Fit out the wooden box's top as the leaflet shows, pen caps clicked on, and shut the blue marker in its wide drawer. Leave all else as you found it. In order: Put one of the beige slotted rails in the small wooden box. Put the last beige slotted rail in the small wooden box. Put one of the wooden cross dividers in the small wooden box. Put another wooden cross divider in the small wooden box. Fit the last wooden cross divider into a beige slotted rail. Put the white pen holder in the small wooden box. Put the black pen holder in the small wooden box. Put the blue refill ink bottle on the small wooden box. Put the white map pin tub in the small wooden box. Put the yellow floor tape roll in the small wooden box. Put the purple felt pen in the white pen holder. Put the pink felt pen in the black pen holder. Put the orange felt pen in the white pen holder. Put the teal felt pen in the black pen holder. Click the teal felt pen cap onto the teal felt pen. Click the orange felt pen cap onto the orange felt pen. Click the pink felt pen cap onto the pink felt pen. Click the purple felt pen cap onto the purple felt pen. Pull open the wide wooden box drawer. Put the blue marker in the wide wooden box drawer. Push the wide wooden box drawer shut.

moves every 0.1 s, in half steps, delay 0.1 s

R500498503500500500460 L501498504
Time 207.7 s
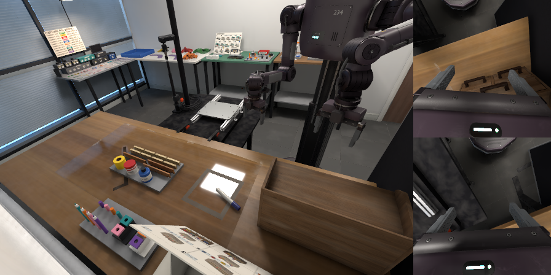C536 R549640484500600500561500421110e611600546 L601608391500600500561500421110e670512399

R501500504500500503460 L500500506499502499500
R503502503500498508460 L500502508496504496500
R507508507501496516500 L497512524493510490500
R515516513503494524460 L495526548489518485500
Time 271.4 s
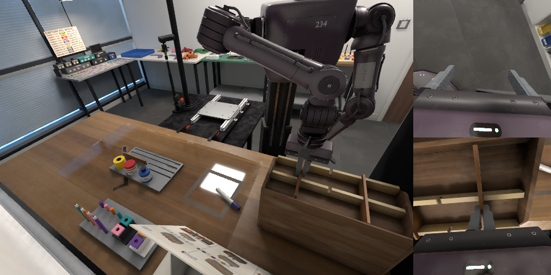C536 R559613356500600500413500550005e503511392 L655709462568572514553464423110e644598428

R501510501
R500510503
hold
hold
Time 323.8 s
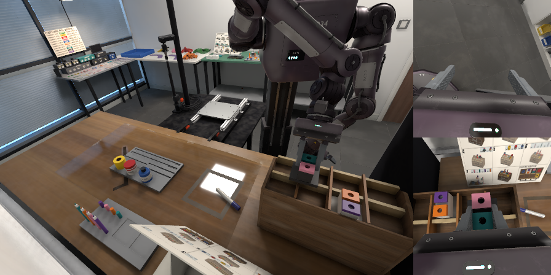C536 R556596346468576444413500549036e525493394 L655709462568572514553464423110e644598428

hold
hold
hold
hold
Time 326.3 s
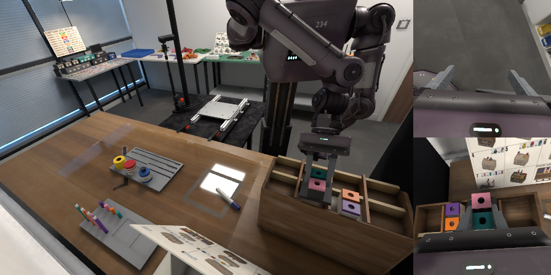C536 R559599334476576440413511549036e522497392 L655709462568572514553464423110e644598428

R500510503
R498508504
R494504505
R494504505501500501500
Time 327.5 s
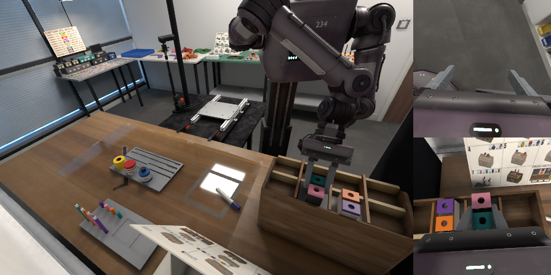C536 R559605334469577444413500549036e529502390 L655709462568572514553464423110e644598428

R499508501500500500500e510504499
R499510501
R500510503
R500510503
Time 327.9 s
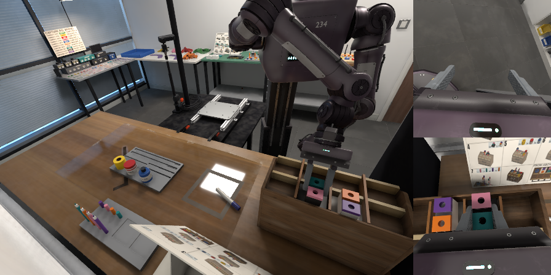C536 R559607334468576444413500549036e531503390 L655709462568572514553464423110e645598428

R497508503
R498508504
hold
hold
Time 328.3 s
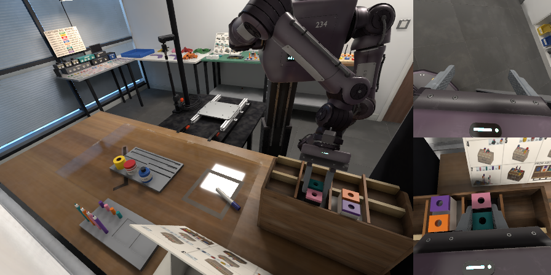C536 R559610334468577444413500549036e531505389 L655709462568572514553464423110e645598428

hold
hold
hold
R497500503
hold
hold
R497500503500500500510
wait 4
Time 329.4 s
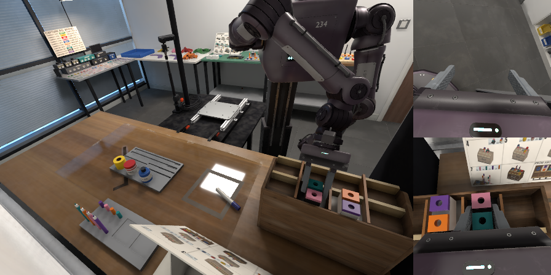C536 R559610335468577444413500549046e531505389 L655709462568572514553464423110e644598428

R499498501
R500496503
R504486510
R510474520
R518454535
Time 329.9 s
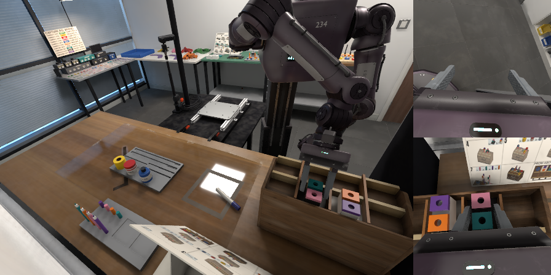C536 R559609335468577444413500549046e531504390 L655709462568572514553464423110e644598428

R513440547500502500520
R478452550503514494500
R435474545505524490500
R405496535508524490500e423484513
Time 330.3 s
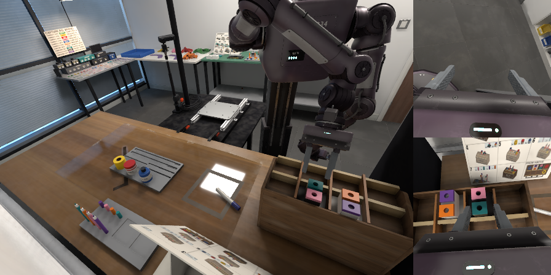C536 R560599344468578446415501553046e528497392 L655709462568572514553464423110e644598428

R392510527506522492500e418490517
R391518526505520493500e417500518
R394520529503520494500e417506521
R397520529503518494500e419506527
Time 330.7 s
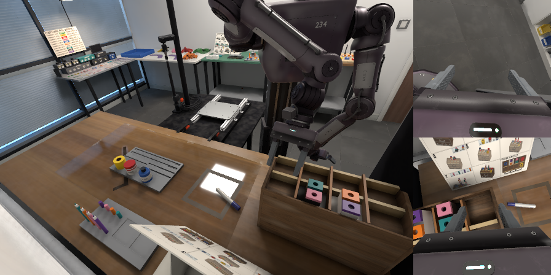C536 R538600350464582455425504566066e510495396 L655709462568572514553464423110e645598428

R398522530504518496500
R399522532504518496500e412526537
R398524533503518497500e403540545
R398526536503518497500e404548555
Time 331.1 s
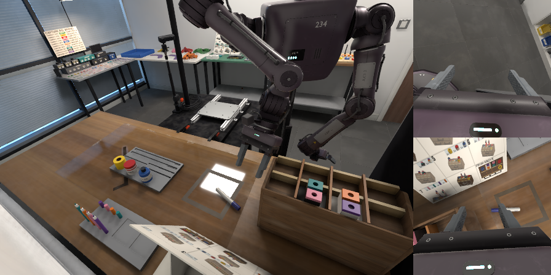C536 R515605356462585463436505576066e491498403 L655709462568572514553464423110e644598428

R399524537503518497500e408554565
R400524539503518497500e414552575
R402524540501518499500e427556577
R404524540501518499500e436558582
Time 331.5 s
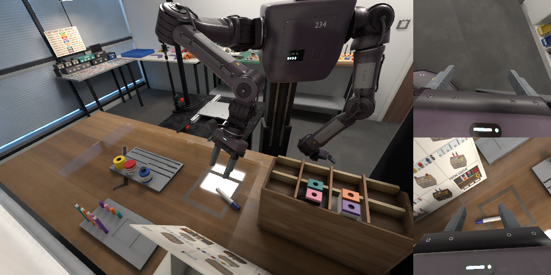C536 R492611364459586470447504585066e470509418 L655709462568572514553464423110e645599428

R406526542501516499500e446554589
R406526545501516499500e457548590
R406526548503518500500e469546585
R407526549501518501500e479540581
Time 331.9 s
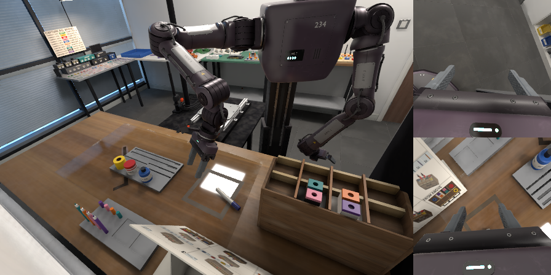C536 R470617373457587477458504591066e457521438 L655709462568572514553464423110e645598428

R408526551500518500500
R410526552500518500500
R411526554501518501500
R414528557501518501500
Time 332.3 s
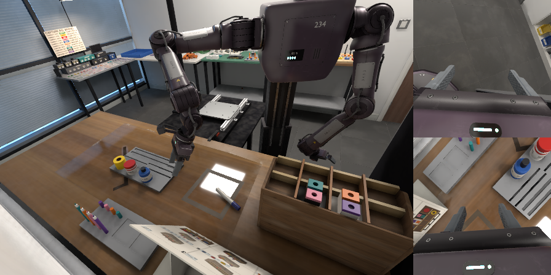C536 R449624384455588484472502596066e454527455 L655709462568572514553464423110e645598428

R415530555501518501500
R416534557501520501500
R419536557500520503500
R427538553500518503500
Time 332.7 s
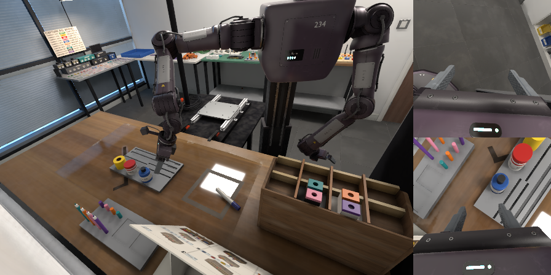C536 R429631396452588493486501599066e453529464 L655709462568572514553464423110e645598428

R438538542501516501500
R459530526500514503500
R480520510500508503500
R494510505
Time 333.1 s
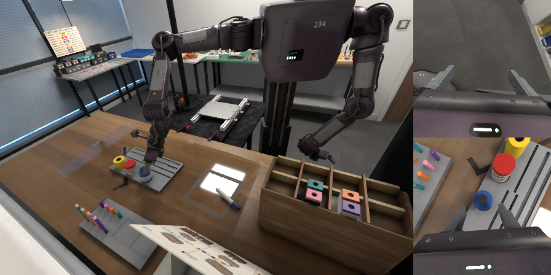C536 R415640405450587499499500600066e453530463 L655709462568572514553464423110e645598428

hold
hold
hold
hold
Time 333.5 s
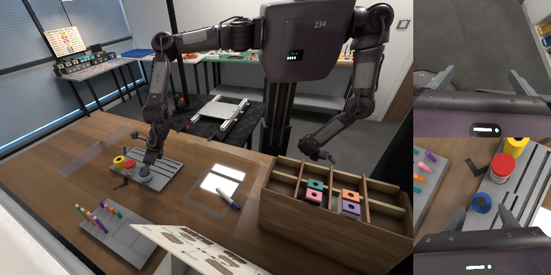C536 R414641405450587500500500600066e453530461 L655709462568572514553464423110e645598428

hold
R503496500
R506496500
hold
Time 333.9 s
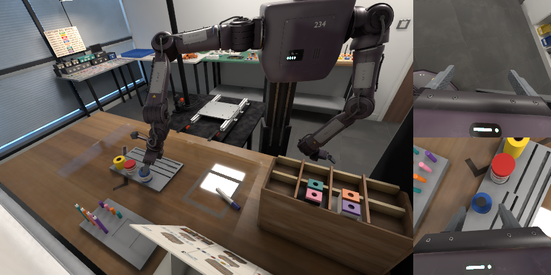C536 R414641405450587500500500600066e453530461 L655709462568572514553464423110e645598428

hold
hold
R499506501
R494514500
R487524501
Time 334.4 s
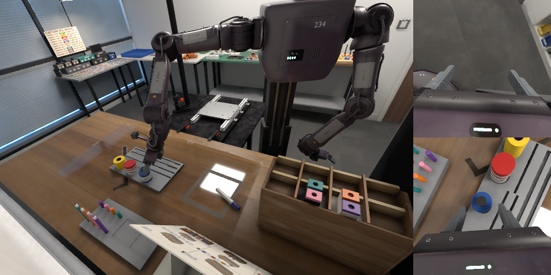C536 R414642405450587500500500600066e453530461 L655709462568572514553464423110e645598428

R483530499
R484528503e504514480
R489522502e502514485
R493516504e502510487
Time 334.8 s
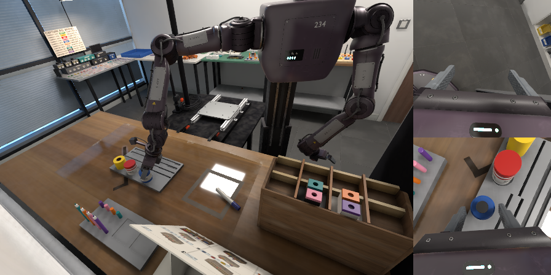C536 R410648405450587500500500600066e454532456 L655709462568572514553464423110e645598428

R496506501
hold
hold
R503498503500500500460
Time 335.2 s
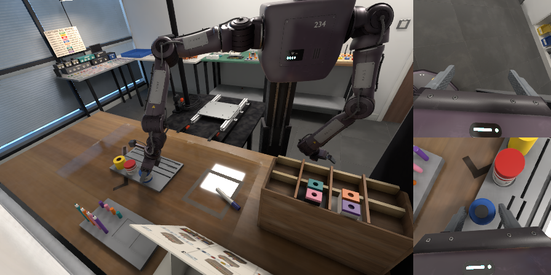C536 R409651405450587500500500600066e454533454 L655709462568572514553464423110e645598428

R503498503500500500460
R501498501500500500460
hold
R504498502500500500460
R504498502500500500460
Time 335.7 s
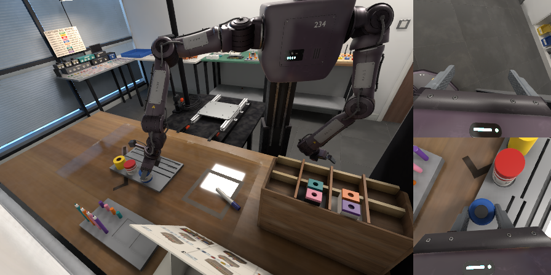C536 R409651405450587500500500600049e454533454 L655709462568572514553464423110e645598428

R503498503500500500490
R501498501500500500490
R501498501500500500490
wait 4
R503484503
R504468502
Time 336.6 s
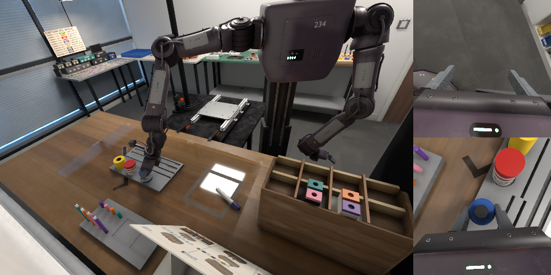C536 R409651405450587500500500600049e454533454 L655709462568572514553464423110e645598428

R509446495501494499500
R516430485503486494500
R537430464505478493500
R557438441506472492500
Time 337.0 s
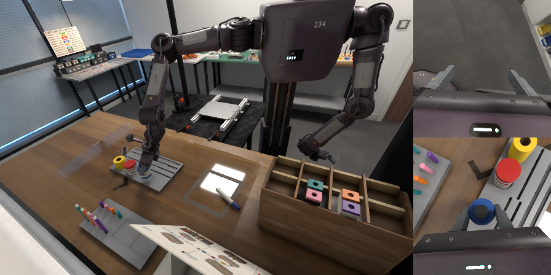C536 R410643404451587499496499600049e453530461 L655709462568572514553464423110e645598428

R569448430505470490500
R573456429505472490500
R577460430505474493500
R580462433503474494500
